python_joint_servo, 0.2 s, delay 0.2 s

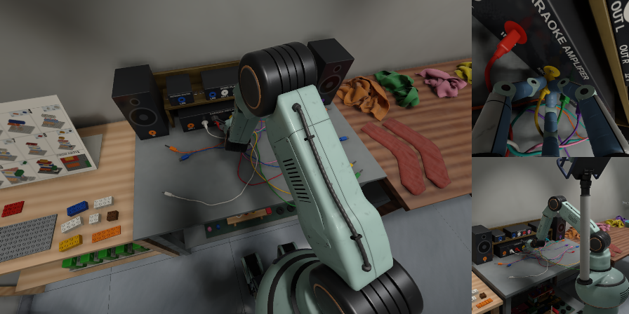R joints -11 47 109 29 -45 50, 630 42 51, 83 -18 -52, 7 -90 43, 7, tips 0 -15 146, 3 3 144, -13 8 146. Torso joints 260. Base. Head -15 58. Camera 39 192 714, 51 -14 -85, -26 -97 0
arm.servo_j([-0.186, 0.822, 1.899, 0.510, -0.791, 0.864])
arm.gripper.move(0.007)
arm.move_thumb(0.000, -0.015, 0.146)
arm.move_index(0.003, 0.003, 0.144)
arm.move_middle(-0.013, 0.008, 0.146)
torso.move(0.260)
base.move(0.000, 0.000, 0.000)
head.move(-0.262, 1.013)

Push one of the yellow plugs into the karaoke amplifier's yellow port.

arm.servo_j([-0.180, 0.840, 1.848, 0.518, -0.762, 0.846])
arm.gripper.move(0.000)
arm.move_thumb(0.000, 0.000, 0.138)
arm.move_index(-0.013, -0.007, 0.131)
arm.move_middle(0.007, -0.004, 0.133)
head.move(-0.260, 1.011)
